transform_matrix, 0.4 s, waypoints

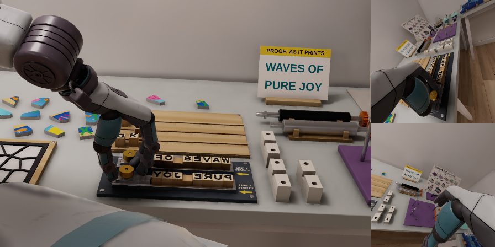R 774 -385 314, 0 0 -100, 100 0 0, 119, tips 21 -14 152, 30 130 154, 6 130 155. L 682 83 43, -1 0 -100, -85 52 1, 31, tips 22 -32 153, 34 -84 154, 9 -84 155. Camera 26 -273 502, 84 32 -45, 37 -93 5
right matrix: 0.000 1.000 0.000 0.774 1.000 0.000 0.000 -0.385 0.000 0.000 -1.000 0.314; gripper: 0.119; thumb: 0.021 -0.014 0.152; index: 0.030 0.130 0.154; middle: 0.006 0.130 0.155
left matrix: -0.521 -0.853 -0.009 0.682 -0.853 0.521 -0.001 0.083 0.006 0.007 -1.000 0.043; gripper: 0.031; thumb: 0.022 -0.032 0.153; index: 0.034 -0.084 0.154; middle: 0.009 -0.084 0.155

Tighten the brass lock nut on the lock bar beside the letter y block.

right matrix: 0.000 1.000 0.001 0.774 1.000 0.000 0.000 -0.386 0.000 0.001 -1.000 0.313
left matrix: 0.160 -0.987 0.002 0.683 -0.987 -0.160 -0.003 0.081 0.003 -0.001 -1.000 0.044; gripper: 0.032; index: 0.034 -0.084 0.155
